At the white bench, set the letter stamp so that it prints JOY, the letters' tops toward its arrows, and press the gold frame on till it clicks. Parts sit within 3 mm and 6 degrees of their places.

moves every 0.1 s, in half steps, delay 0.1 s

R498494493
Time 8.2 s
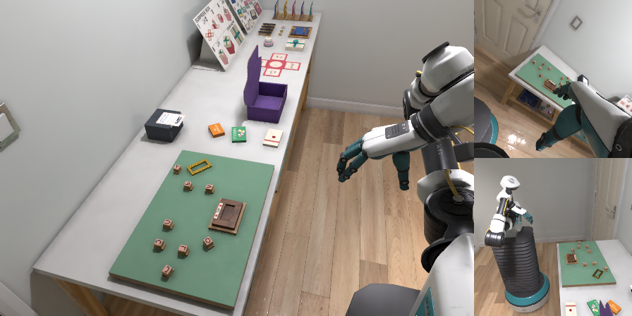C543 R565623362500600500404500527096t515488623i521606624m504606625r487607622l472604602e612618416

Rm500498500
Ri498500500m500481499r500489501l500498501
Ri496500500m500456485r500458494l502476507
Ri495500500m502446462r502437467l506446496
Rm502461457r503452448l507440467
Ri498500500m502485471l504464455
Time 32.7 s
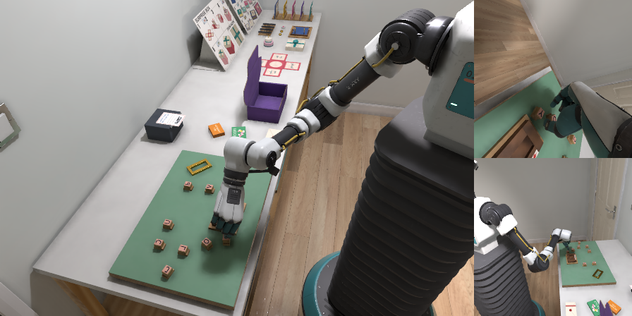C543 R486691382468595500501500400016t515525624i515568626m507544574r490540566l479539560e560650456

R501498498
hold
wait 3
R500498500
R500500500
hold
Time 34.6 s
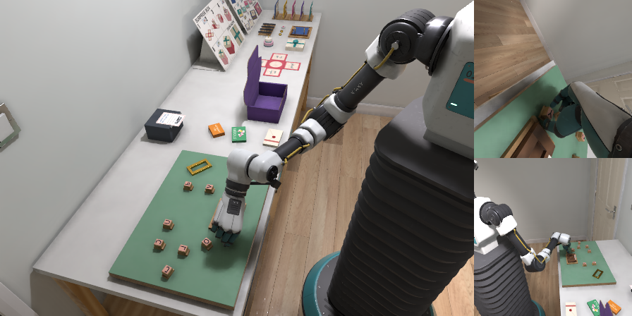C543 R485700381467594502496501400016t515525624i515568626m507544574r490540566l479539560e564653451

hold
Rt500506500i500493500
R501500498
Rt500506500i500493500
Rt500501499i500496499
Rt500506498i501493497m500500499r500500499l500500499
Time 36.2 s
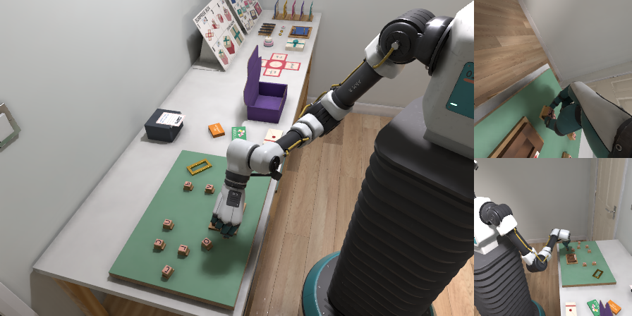C543 R486690381467594502496501400008t515530624i516562626m507544566r490540558l479539553e561651454

hold
R501496498m500501498r499501499l500501499
hold
hold
R501494506500488500500r500502499l500501499
R500494513500474500500
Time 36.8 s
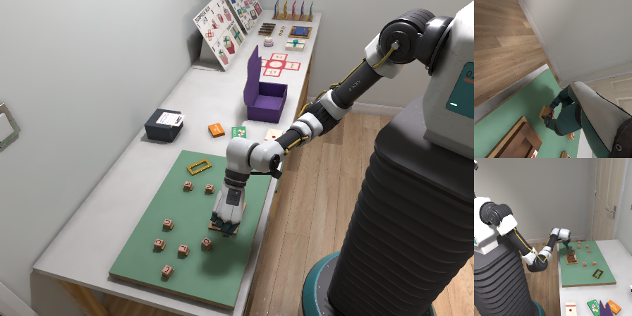C543 R486690381467594502496501400009t515530624i516562626m507545563r490542556l478541552e561651454

R501492521500458500500
R501492526500448500500
R500488530500440500500
R499488532498436499500
R499490532500434497500
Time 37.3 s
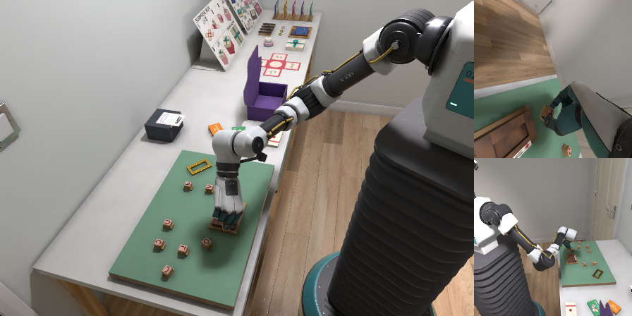C543 R485688386468594490534501406009t515530624i516562626m507545563r490543556l478542551e552642463

R499494532500434497500
R498498529501434498500
R498502529500434500500
R498502529501436498500
R498504529501438498500
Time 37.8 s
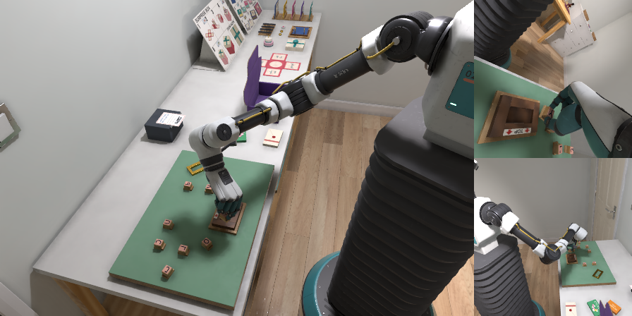C543 R485688393479594474579501438009t515530624i516562626m507545563r490543556l478542551e542636459

R499506524501446498500
R500510520501454498500
R502510514503470500500
R502508507503484500500
R503502502502494501500
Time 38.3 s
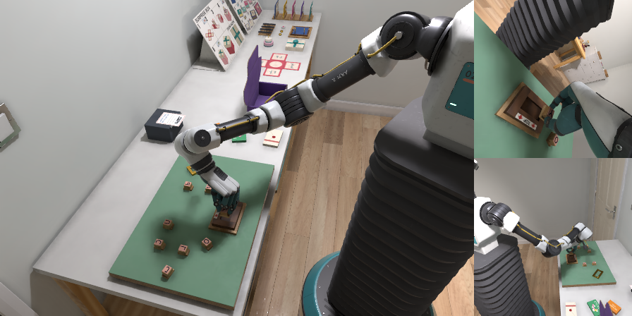C543 R485691398491595469596500471009t515530624i516562626m507545563r490543556l478542551e537636447

hold
hold
R503498500
hold
hold
R503496500
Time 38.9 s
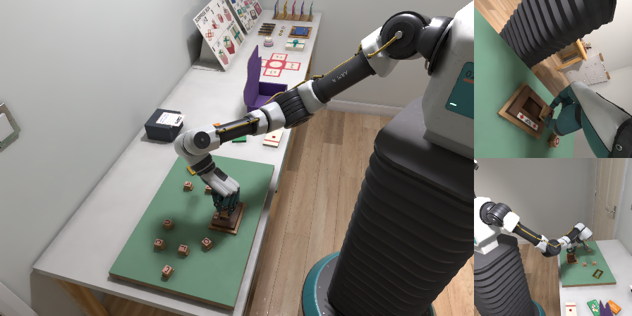C543 R485691398491595469596500473009t515530624i516562626m507545563r490543556l478542551e537637446

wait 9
R504498501
R503502502497500500500
R503508502494500501500
R502510501494500501500
R503510500
